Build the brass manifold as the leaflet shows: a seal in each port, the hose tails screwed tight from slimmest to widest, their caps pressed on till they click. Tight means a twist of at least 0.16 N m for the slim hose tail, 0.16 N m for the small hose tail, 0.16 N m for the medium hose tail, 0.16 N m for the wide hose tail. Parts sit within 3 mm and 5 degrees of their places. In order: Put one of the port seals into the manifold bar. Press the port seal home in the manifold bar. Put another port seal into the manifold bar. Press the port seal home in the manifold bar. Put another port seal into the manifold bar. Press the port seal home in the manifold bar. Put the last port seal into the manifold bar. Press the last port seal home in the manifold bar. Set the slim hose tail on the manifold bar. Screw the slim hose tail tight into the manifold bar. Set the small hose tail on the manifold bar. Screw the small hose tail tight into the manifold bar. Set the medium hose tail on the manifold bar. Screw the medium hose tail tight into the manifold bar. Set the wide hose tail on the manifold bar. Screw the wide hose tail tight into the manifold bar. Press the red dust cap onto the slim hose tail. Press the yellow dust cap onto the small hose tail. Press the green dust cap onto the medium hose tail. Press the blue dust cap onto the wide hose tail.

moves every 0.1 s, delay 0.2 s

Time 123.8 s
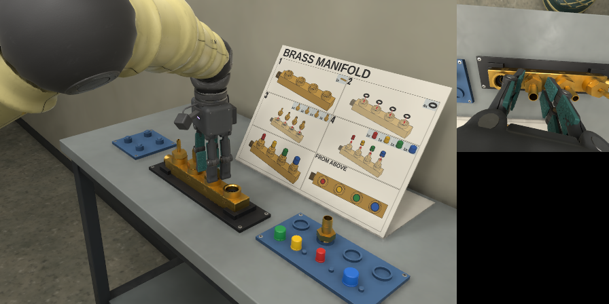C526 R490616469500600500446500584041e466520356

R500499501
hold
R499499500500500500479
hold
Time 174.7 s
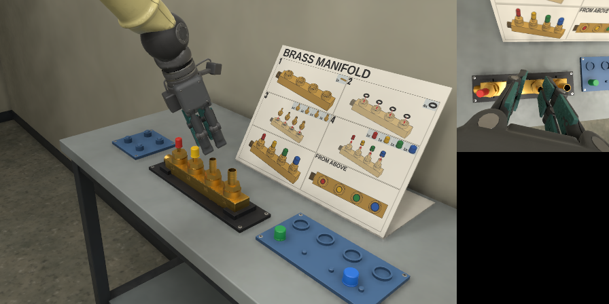C526 R490602471531594512536500407032e409465402

R534502460499503500500
R534507460499503500500
R533513461500504499500
R531518463500504499500e521513486
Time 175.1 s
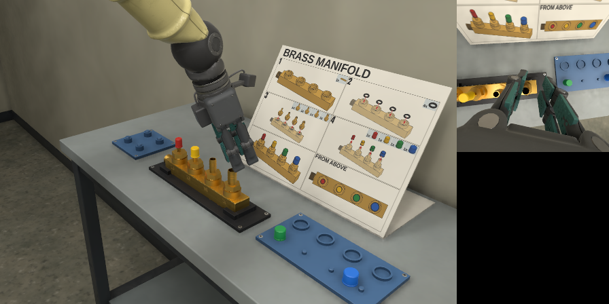C526 R505602454530595511532501405032e418469388

R528522467499503500500
R523523473499503499500
R517521480499503499500
R509515489
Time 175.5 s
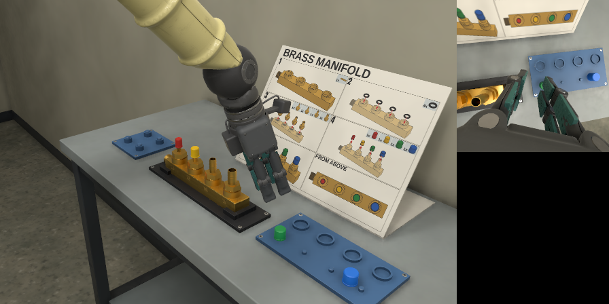C526 R519610438531595509527501404032e427475380

R504509496500502499500
R501505498
hold
hold
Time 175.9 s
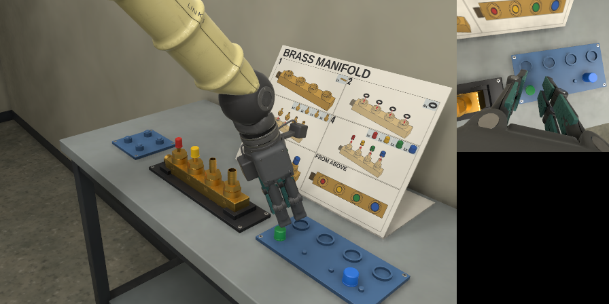C526 R524617432532595508524500403032e432478382

hold
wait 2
R498507500
R498513500
R499515500
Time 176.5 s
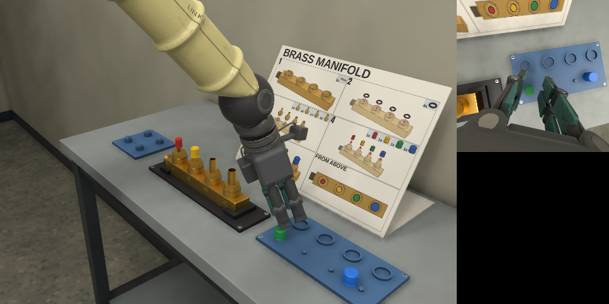C526 R524617431532594508523500403032e432478383

R499514500
R499508500
hold
hold
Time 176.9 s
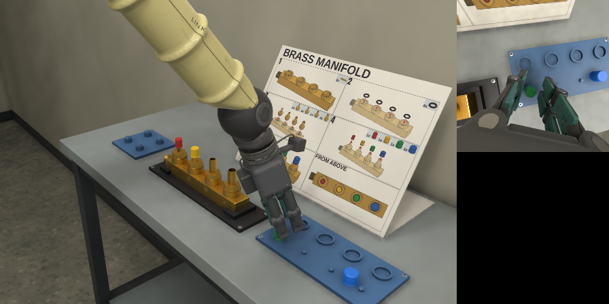C526 R524623431532594508523500403032e435479386

R499499500500500500481
hold
hold
hold
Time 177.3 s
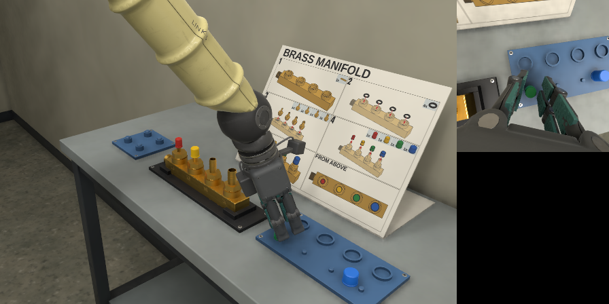C526 R524624431532594508523500403022e435480386

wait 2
R497489504500500500490
R493478509e488492491
R485468517500499500500e481487492
R479465523500498500500e476484498
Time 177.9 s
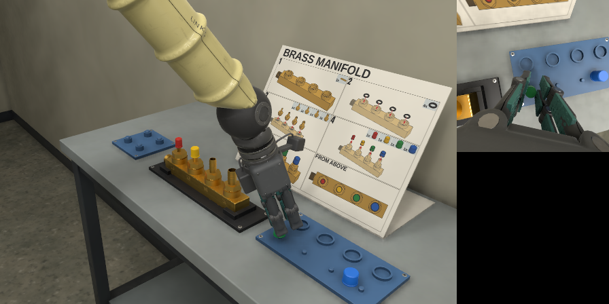C526 R523623432532594508523500403021e434479386

R476465529500497501500e474484501
R473467532500496501500e475486502
R471475535500496500500e478488507
R469483539500496500500
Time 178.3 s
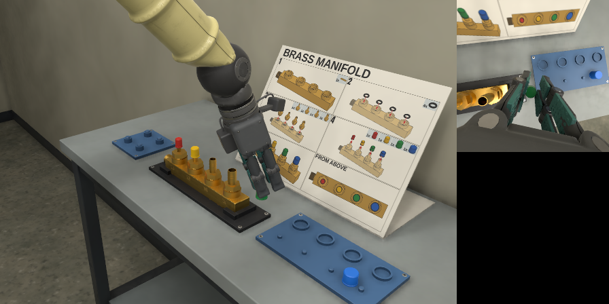C526 R514607443532594509526500404020e424472385

R468492540500496501500
R469496538500496501500
R474498531501496500500
R479499525501496500500
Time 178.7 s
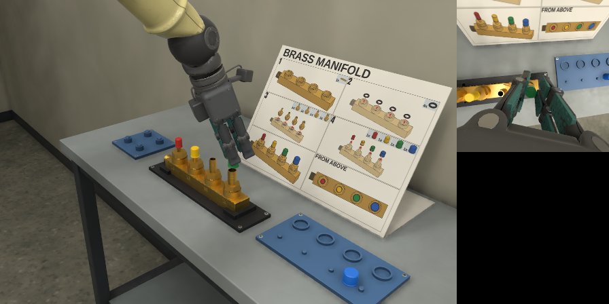C526 R502600457531595510531500405020e415467391

R486500517500496500500
R491500511500497500500
hold
hold
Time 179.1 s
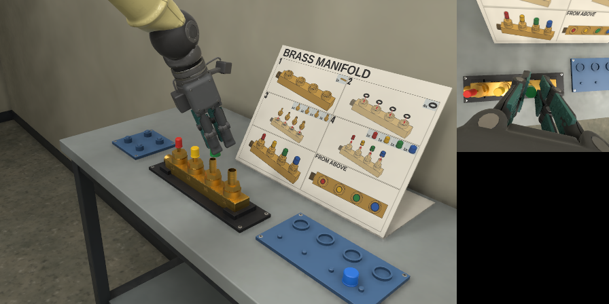C526 R493600469531594512537499407020e410465398

R500500500
hold
hold
hold
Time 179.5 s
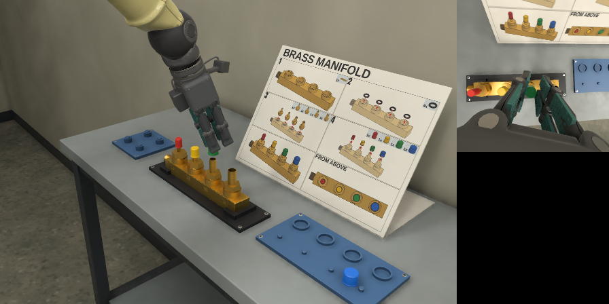C526 R492600470530594512538500407020e410465398

hold
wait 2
R499507499
R498514499
R498515500
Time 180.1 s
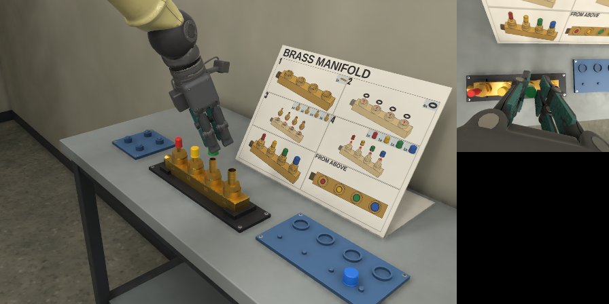C526 R492600470531594512538500407020e410465398

R499512500e507503504
R499511500e508504503
R499511500e506503505
R499507500500500501500e503502504
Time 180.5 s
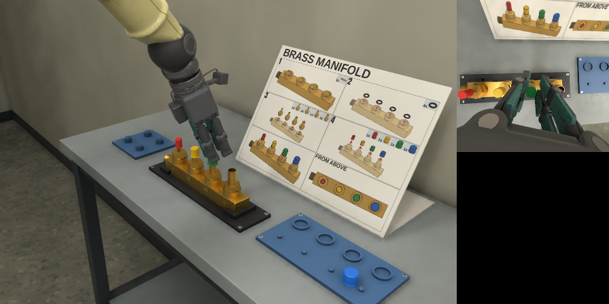C526 R492606469531594512538500407020e412466401

hold
hold
R499502500
R499499500
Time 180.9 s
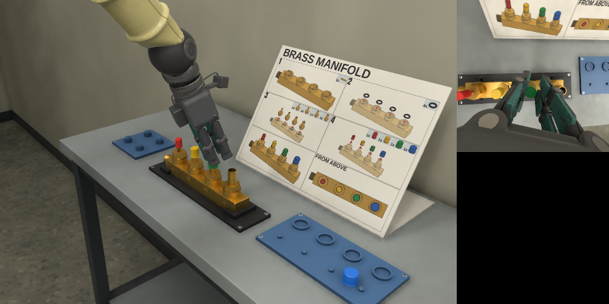C526 R492608469531594513538500407020e413467402

hold
hold
R499498500500500500514
R499498500500500500511
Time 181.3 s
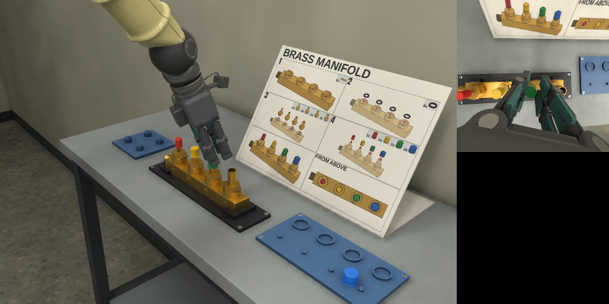C526 R492608469530594513538500407020e413467402

hold
hold
hold
hold
